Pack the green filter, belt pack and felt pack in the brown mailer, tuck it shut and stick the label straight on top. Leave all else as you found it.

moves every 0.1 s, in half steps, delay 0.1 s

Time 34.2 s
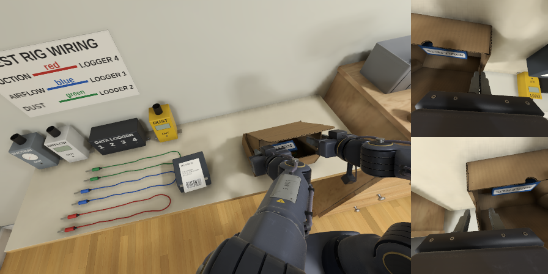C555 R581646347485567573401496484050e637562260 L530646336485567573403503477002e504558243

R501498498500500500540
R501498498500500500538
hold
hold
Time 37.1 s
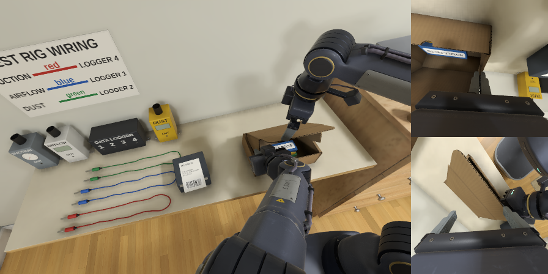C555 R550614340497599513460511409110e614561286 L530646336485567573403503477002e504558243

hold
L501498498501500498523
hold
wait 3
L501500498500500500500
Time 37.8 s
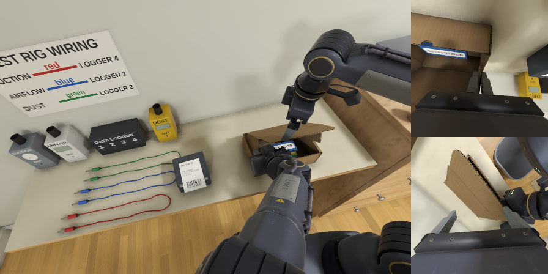C555 R550614340497599513460511409110e614561286 L530646336485567573403503477015e504558243

hold
hold
L500492492
L501474475
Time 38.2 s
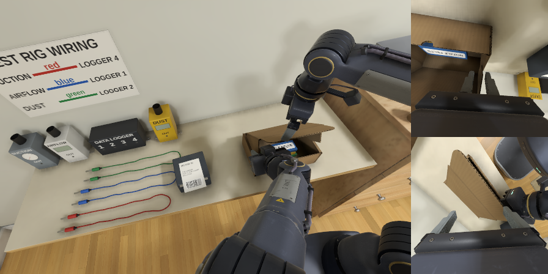C555 R550614340497599513460511409110e614561286 L530646336485567573403503477025e504558243

L501460461497502497500
L492460454495506490500
L478476460490508485500
L458498480489506482500
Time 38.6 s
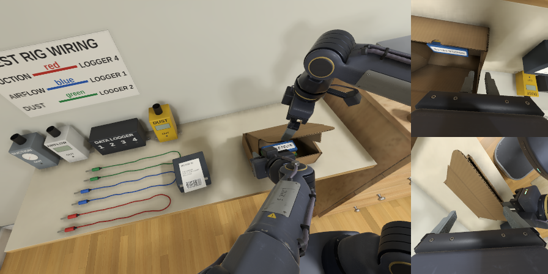C555 R550614340497599513460511409110e614561286 L530639330489569572402506479025e497557235

L446516505487502480500
L444528536487500480500
L449528560486500477500
L462524581486502475500
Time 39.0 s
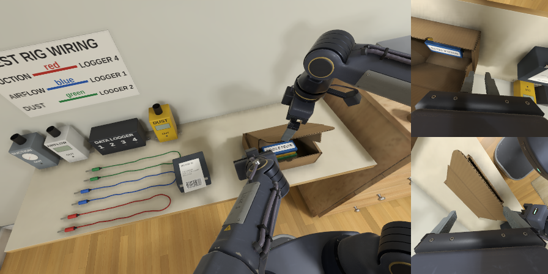C555 R550614340497599513460511409110e614561286 L520642330500575566404518480025e490558231

L476518589488504476500
L491518595487506473500
L504518595484510470500
L516518590482514470500
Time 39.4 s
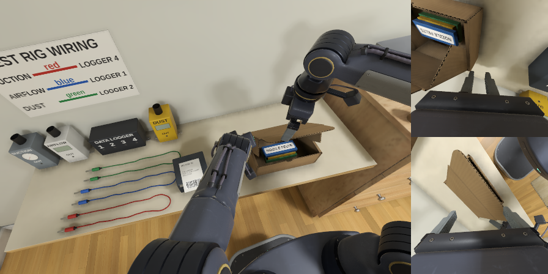C555 R550614340497599513460511409110e614561286 L514646348515580558408532479025e486562248

L527520581482516468500e451568605
L538524571480518467500e459576600
L543526560480518469500e468580595
L551528548479520471500
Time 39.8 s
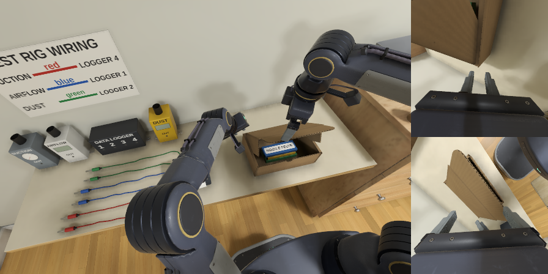C555 R550614340497599513460511409110e614561285 L518651366539581544415550483025e477575269

L551528531481520472500
L552530515479520471500
L551528498481518474500
L543524481485514479500
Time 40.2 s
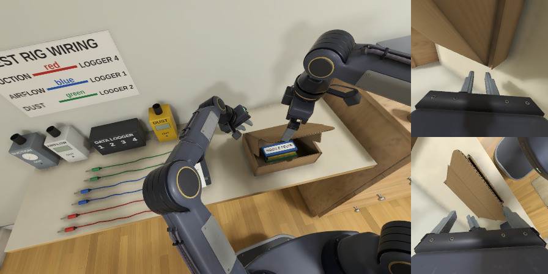C555 R550614340497599513460511409110e614561285 L528657373560576525425564486025e474591285

R501500498504500501500 L534516470491510487500
R502500494512500501500 L522510473
R501500488522500504500 L513506483
R503500484532500505500
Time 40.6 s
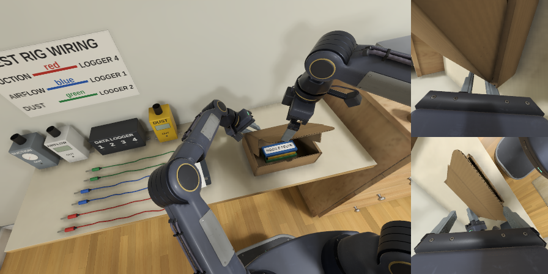C555 R550614340497599516460513409110e615560284 L536661369569571515431571486025e473596289

R504500480538500507500
R504504480540500507500
R504508478538500507500
R504516478536500506500
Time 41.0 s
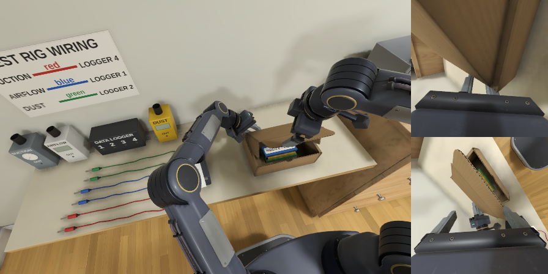C555 R551614337492591540459533415110e624560275 L536662368569571515430571486025e473596289

R504526478531500507500
R506536481526500505500 L501500496
R503544488518500503500
R501550498512502501500
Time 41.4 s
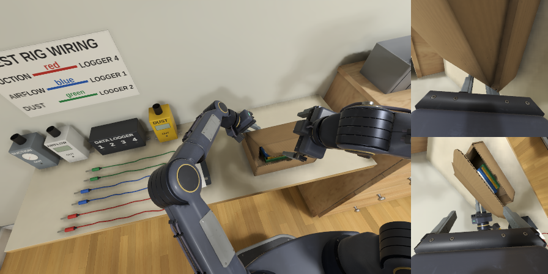C555 R552619331487580558458548424110e631561269 L536661369569571515430571487025e473596289

R498552508
R496554520
R496550528500502500500
R495544532492502498500
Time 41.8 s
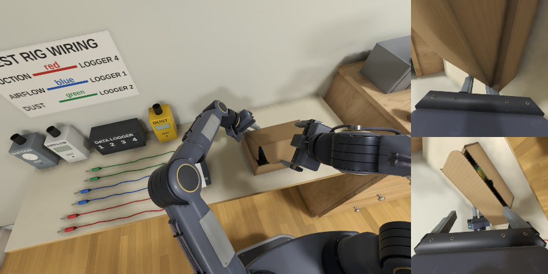C555 R552629331487578561457551425110e630560270 L536661369569571515430571486025e473596289

R494536534485502496500
R494532534478502496500
R496528530474502495500
R496526528474502495500
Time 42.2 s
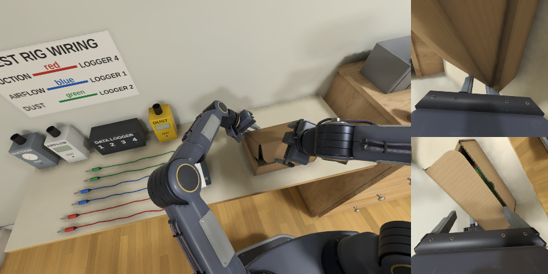C555 R550637338489585552459544420110e623560276 L536661369569571515430570487025e473596289

R496524522474502495500
R497524518474502495500
R499524512476502495500
R500524508480500496500
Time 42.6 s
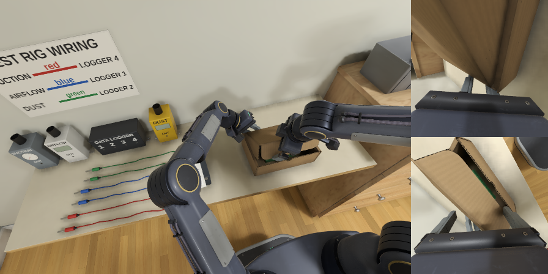C555 R549642342492593535460529413110e617560283 L536662369569571515430570486025e473596289

R501524502480500496500
R502524499483500495500
R502524494485502496500
R502522492486502498500
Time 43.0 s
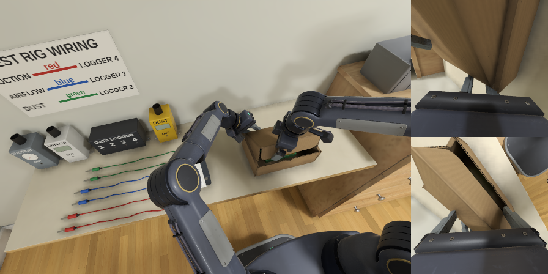C555 R549647343495597522461519410110e613562289 L536662368569571515430571486025e473596289

R501520496490502499500
hold
hold
hold
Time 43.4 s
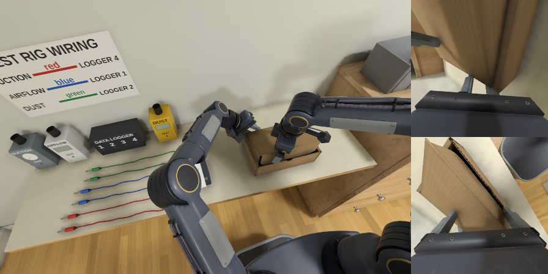C555 R550649342498598518461516409110e611563291 L536662368569571515431571486025e473596289

R505506497491492502500 L487488511504492493507
R508504494488484499500 L472474523510484486500
R513504491486474498500 L451462525516474480500
R516504488487468496500 L438452513522466473500
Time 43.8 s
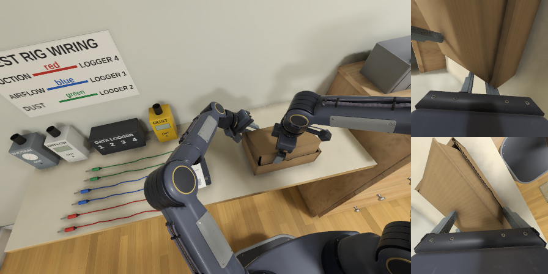C555 R550649342498599515466513407110e612563292 L533660371571567520434574485025e470596287

R518510487487464496500 L422452488525462472500
R519516485489466495500 L419452462522464473500
R514522487492474498500 L425458441517468476500
R511526491494482498500 L431460430515470477500
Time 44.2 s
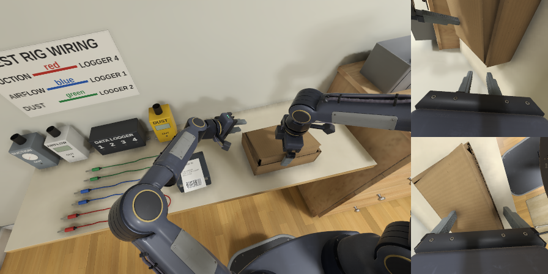C555 R553651340499600508489507401110e614563293 L519650369574548547453587484032e454594271

R506524493 L443466425512474481500
R503516497 L449470423509476484500
R501510496 L453474418506478485500
R501502496 L459478417506480485500
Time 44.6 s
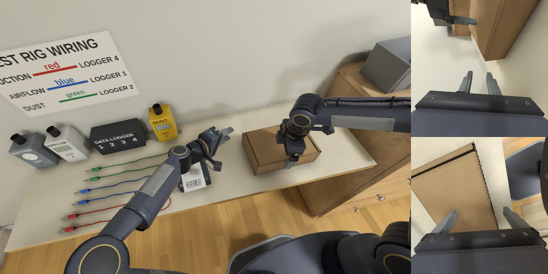C555 R555655339499600506497506400110e614564294 L506643354568533565469594484032e442595247

R501488496498504501500 L461484420506480487500
R502470499496510501500 L463486421504480487500
R501458502498528501500 L464488417503478488500
R500460506498544499500 L463492419503478488500
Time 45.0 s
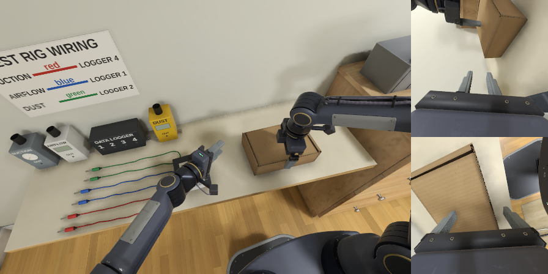C555 R555652339499600505494505400110e614564293 L498640337560525576480597484032e436599224

R500464515498554499500 L461498418503478488500
R500466523496556501500 L461502418501478488500
R498464529498556501500 L459510417501476490500
R497464532498556501500 L452520415500472492500
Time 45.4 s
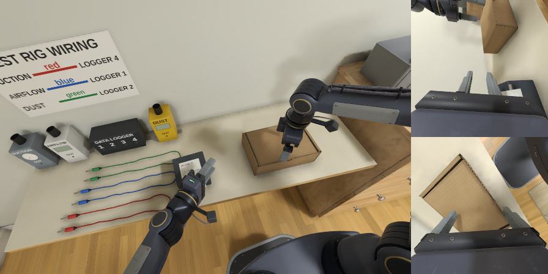C555 R554645342500600504460503408110e613563293 L490639320548519585491598483032e438606199

R497464532498554499500 L441538416498466491500
R498466535498554499500 L435552421496464491500
R498464535499554502500 L441554437496468493500
R500464537499554502500 L456546458497476497500
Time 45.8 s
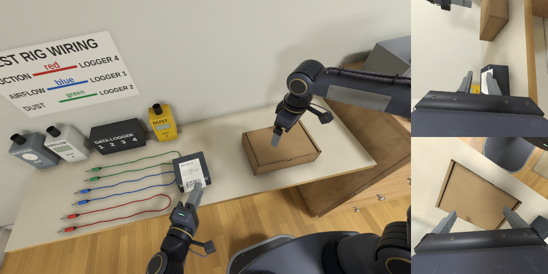C555 R553637349501600502428502431110e609564295 L479646303529518594501598481032e449616173

R498464537499554502500 L477528479498486499500
R496466534498552501500 L494510492498494499500
R498470529499544502500
R500478523500532500500
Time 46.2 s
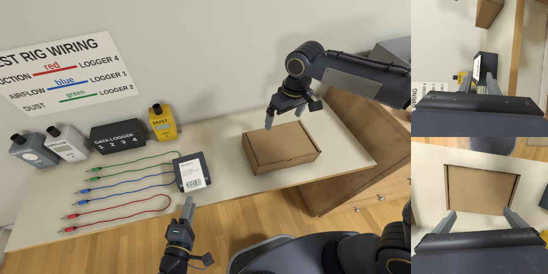C555 R552630356500600500407500464110e604565298 L473653297518518597505598480032e455623165

R501488511500518500500
hold
hold
hold
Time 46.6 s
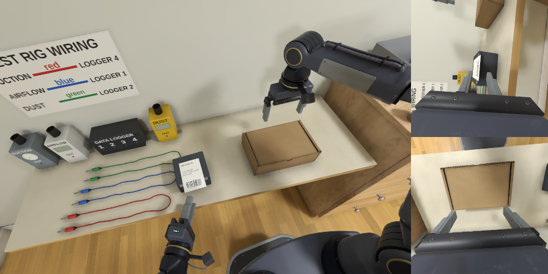C555 R552627359500600500402500479110e602566299 L473653298518519597505598480032e455622165

hold
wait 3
R502504499500500500460 L504498514502504501500
R502508499500500500460 L506498529502506501500
R502514501500502500460 L511498543500502500500
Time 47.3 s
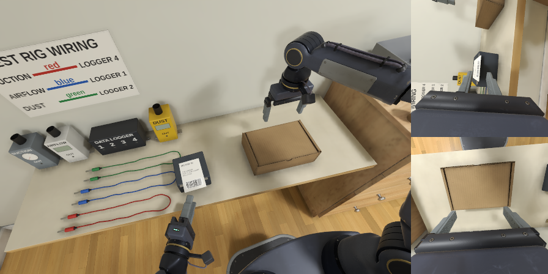C555 R552628359500600500402500478110e602566299 L473652299519518596505598481032e454623166

R504516501 L513498548
R504514499499500502460 L516498544
R502508499501500502460 L511498532500498500500
R501502496502500501460 L506498516
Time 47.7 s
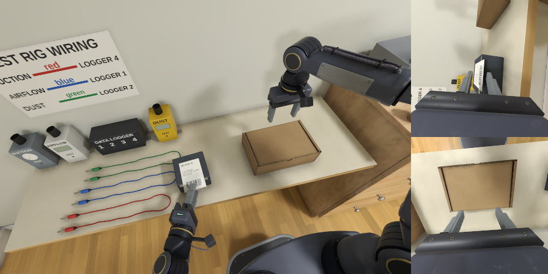C555 R552631360500600500402500479070e602567300 L475653309519519596505598480032e442632177

R501500498500500500460
R502498499500500500460
R502500499500500500463
R502498499
